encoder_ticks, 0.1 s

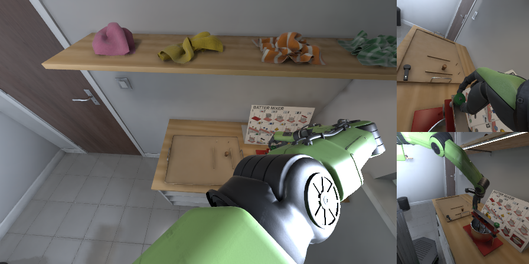R joints -57 70 45 53 60, 122 -658 194, 0 1 -100, 98 21 0, 7, tips 5 32 124, 26 63 126, 6 45 69, -10 41 61. Torso joints 928. Base. Head -41 53. Camera 107 -49 875, 46 -40 -80, -65 -76 0
1403,2843,2561,2652,2732,7,5,32,124,26,63,126,6,45,69,-10,41,61,928,0,0,2048,1583,2647

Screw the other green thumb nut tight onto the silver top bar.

1402,2842,2561,2653,2731,0,18,44,119,20,49,120,6,45,68,-10,41,61,928,0,0,2048,1584,2647
